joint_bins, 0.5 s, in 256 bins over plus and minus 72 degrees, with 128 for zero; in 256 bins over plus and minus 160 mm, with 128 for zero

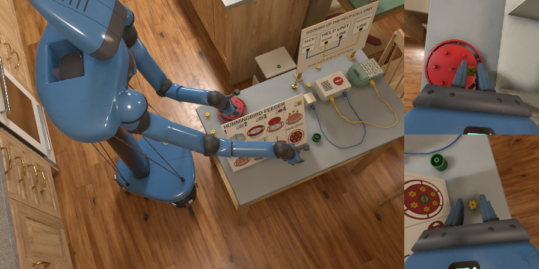R joints 15 43 50 13 -62 156, 776 -363 59, 55 5 -83, 9 -100 0, 38. L joints -39 17 99 -22 -94 -139, 532 -46 78, 49 7 -87, 14 -99 -1, 24. Torso joints 641. Base. Camera 297 -891 1690, 2 42 -91, 98 -20 -7

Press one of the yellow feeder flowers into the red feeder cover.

128 128 125 128 130 128 104 128 128 128 128 128 128 0 128 128 128 128
